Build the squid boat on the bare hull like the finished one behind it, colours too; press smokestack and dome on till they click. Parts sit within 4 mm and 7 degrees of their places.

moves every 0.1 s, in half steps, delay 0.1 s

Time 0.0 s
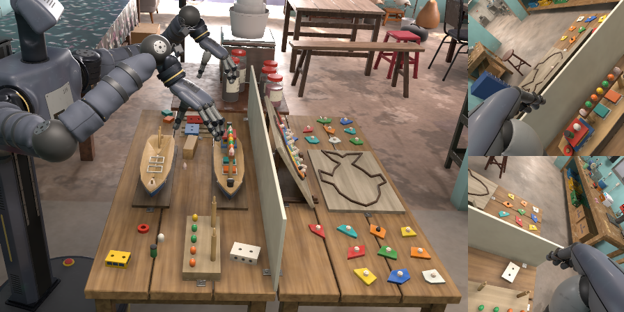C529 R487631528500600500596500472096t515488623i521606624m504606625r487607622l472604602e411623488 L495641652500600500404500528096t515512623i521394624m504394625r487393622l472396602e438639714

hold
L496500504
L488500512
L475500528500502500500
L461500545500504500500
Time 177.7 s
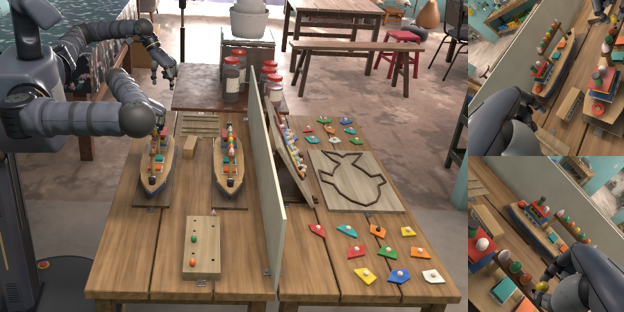C529 R447677615503600500596497529003t516535624i516560625m507545563r490543556l478542550e449628531 L445665692500600500417500556047t515496624i515411625m507457574r490460566l479461559e357634744

R500510500
R500510500498500500500
R500510500
R500510500
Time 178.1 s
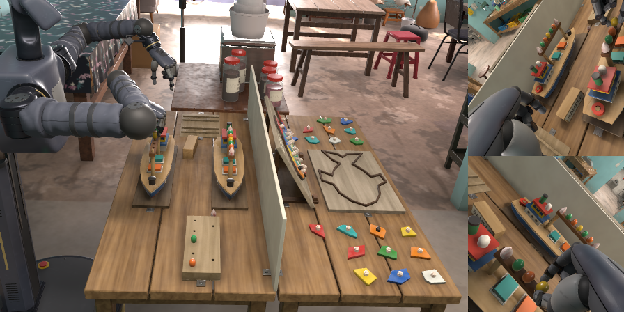C529 R447680615502600499596498529003t516535624i516560625m507545563r490543556l478542550e449629532 L445665692500600500417500556047t515496624i515411625m507457574r490460566l479461559e357634744

R500510500
R500510500
R500508500
R500504500
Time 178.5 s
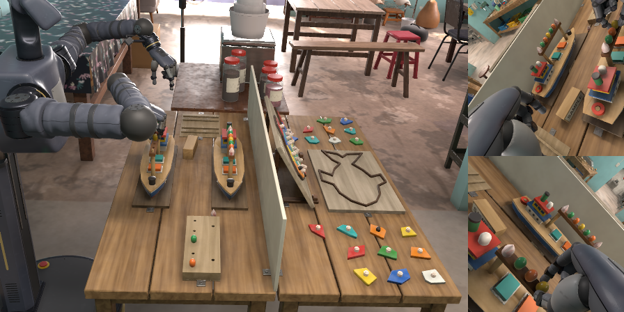C529 R447682615502600499596498529003t516535624i516560625m507545563r490543556l478542550e449630532 L445665692500600500417500556047t515496624i515411625m507457574r490460566l479461559e357634744

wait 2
Rt501508498i500492498
R500500500t501500500i500499500
Rt500499500i500501500
R500498498t500497500i501502500
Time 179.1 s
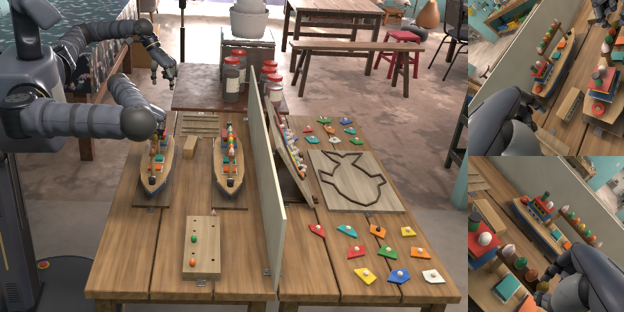C529 R447682615502600499596498529004t516534624i516561625m507545563r490543556l478542550e449631532 L445665692500600500417500556047t515496624i515411625m507457574r490460566l479461559e357634744

R500492498t500497500i500504500
R500480498t500501500i500499500
R502462494t500494500i500504500m500499503r500498502l500499502e496472490
R508452482i499504500m500498507r500497504l500499503
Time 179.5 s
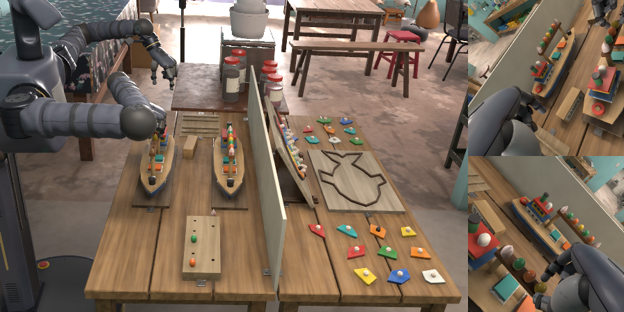C529 R447679615502600499596498529008t516531624i516563625m507545563r490543556l478542551e449628531 L445665692500600500417500556047t515496624i515411625m507457574r490460566l479461559e357634744

R519472452t499494500m500498507r500498507l501498506
R533502421i499502500m500499507l501499503
R540518405m500500502r500500504
R540524403m500500502r500500502l500500502
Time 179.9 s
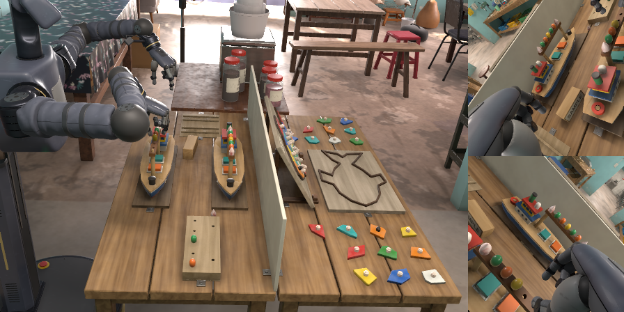C529 R453675603502600499596498529015t515525624i515568625m507543571r490540563l478540556e442629513 L445665693500600500417500556047t515496624i515411625m507457574r490460566l479461559e357634743

R538524407m500500502r500500502e438518393
R538524409500500502500r500500502
R540522407l500500502
R540524405m499501501
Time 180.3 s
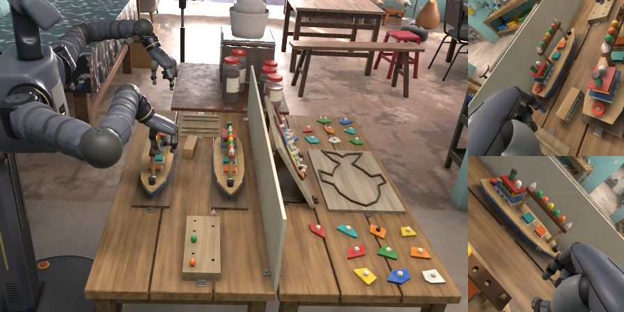C529 R460679584501600500596499529016t515525624i515568625m507543573r490540565l478540557e432632496 L445665693500600500417500556047t515496624i515411625m507457574r490460566l479461559e357634744

R538524405
R538524407l501499501e427508443
R540524407500500500500
R540522407
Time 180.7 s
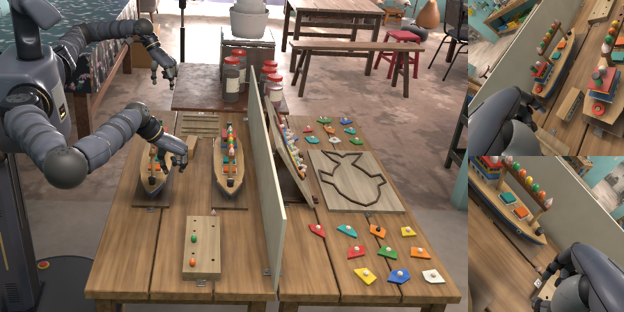C529 R469685564501600500596499529016t515525624i515569625m506543574r490540566l478540559e415636481 L445665692500600500417500556047t515496624i515411625m507457574r490460566l479461559e357634744

R538524407
R540524407500500500500
R540524407
R538524409
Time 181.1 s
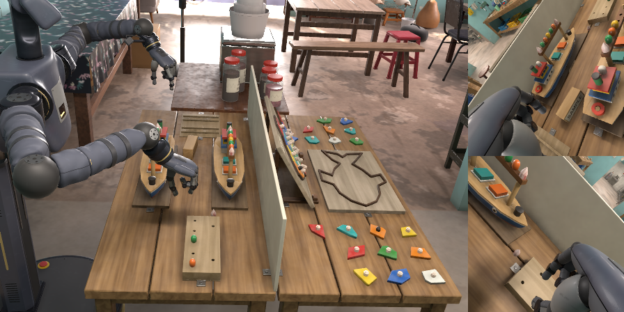C529 R478690543500600500596500529016t515525624i515569625m506543574r490540566l479539560e403638474 L445665692500600500417500556047t515496624i515411625m507457574r490460566l479461559e357634743

R532528419
R527532435500500500500
R517542462
R508550484
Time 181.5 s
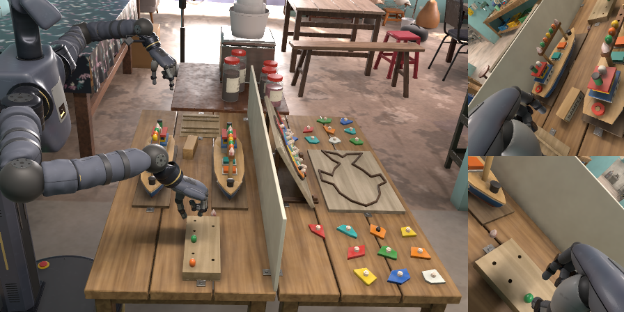C529 R485696525500600500596500529016t515525624i515569625m506543574r490540566l479539560e397639472 L445665692500600500417500556047t515496624i515411625m507457574r490460566l479461559e357634743

R502542496
R500528502
hold
R498504500
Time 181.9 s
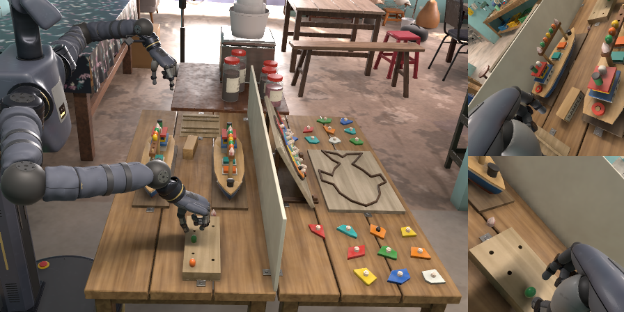C529 R487706523500600500596500529016t515525624i515569625m506543574r490540566l479539560e398641472 L445665692500600500417500556047t515496624i515411625m507457574r490460566l479461559e357634743

hold
hold
R500506500t500501500i500499500
R500516500
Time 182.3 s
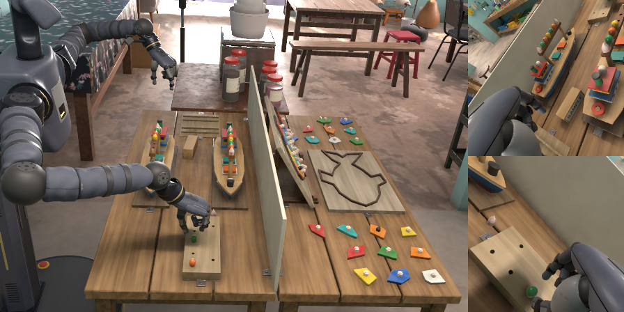C529 R486706523500600500596500529016t515525624i515569625m506543574r490540566l479539560e398641472 L445665692500600500417500556047t515496624i515411625m507457574r490460566l479461559e357634743

R498526500e506498502
R498532500t500504500i500496500
R500528500t500505500i500495500
R500520500t500505500i500495500
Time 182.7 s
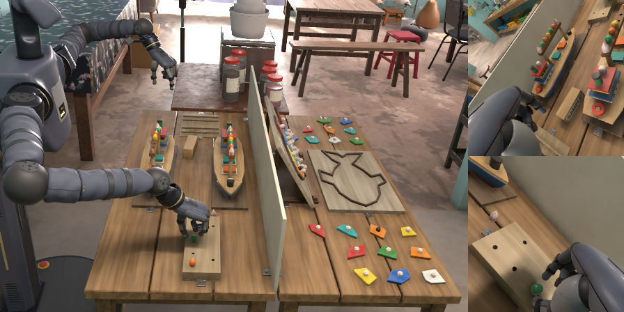C529 R486711523500600500596500529014t515526624i515567626m506543574r490540566l479539560e399641472 L445665692500600500417500556047t515496624i515411625m507457574r490460566l479461559e357634743

R500510502t500504500i500494500
Rt499504500i500494500
Rt500504500i501494500
Rt500503499i500496499
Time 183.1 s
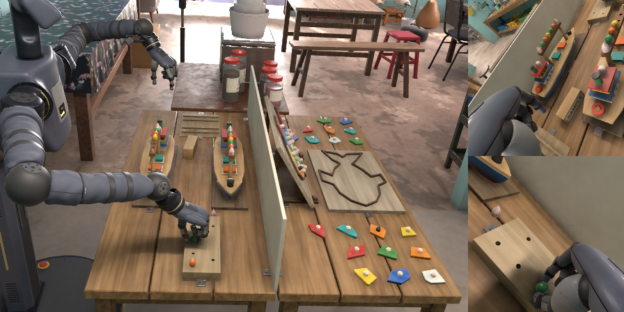C529 R486714523500600500596500529006t515532625i515561626m506543574r490540566l479539560e400642473 L445665692500600500417500556047t515496624i515411625m507457574r490460566l479461559e357634743

Rt501509497i501490496m500500498r500500498l500500498
R500498498t502515495i503484494m500500497r500500497
R500488498t502517494i503483493l501500497
R500476500t502517494i503483493m500500497r500500497
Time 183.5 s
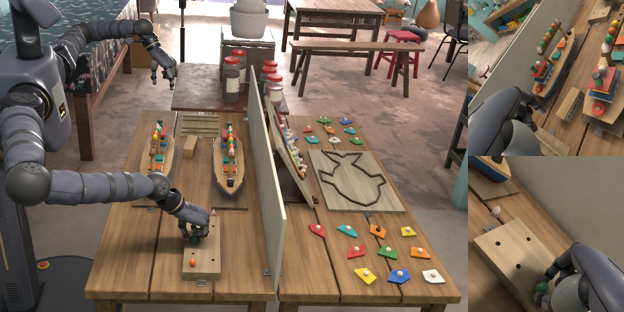C529 R486714523500600500596500529004t515533624i516559626m506544572r490540564l479539558e400642473 L445665692500600500417500556047t515496624i515411625m507457574r490460566l479461559e357634743

R498454502m500500497r500500497l501501497
R496436506i503483494m500500497r500500497
R488432526m500500497r500500497l500500498
R477438550m500500497r500500497l500500498
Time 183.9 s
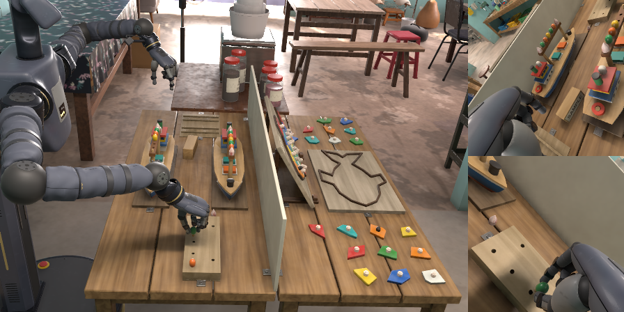C529 R486705524500600500596500529003t515533624i516559625m506544569r490540561l479540555e398640472 L445665692500600500417500556047t515496624i515411625m507457574r490460566l479461559e357634743

R467452573
R462466587500500500500m500500497r500501498l500501498
R460470593e534492513
R458470595e544490519
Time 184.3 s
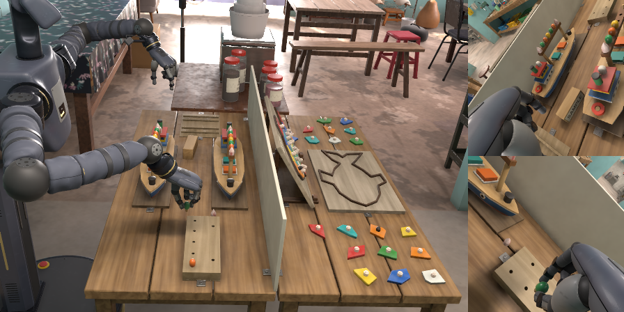C529 R479694538501600500596500529003t515534624i517559626m506544566r490540558l479540553e400639473 L445665692500600500417500556047t515496624i515411625m507457574r490460566l479461559e357634743

R458472593m500501498r499501499l500501499e552494525
R458472593500500498500e555492531
R458470593
R458470593t503516495r500502499
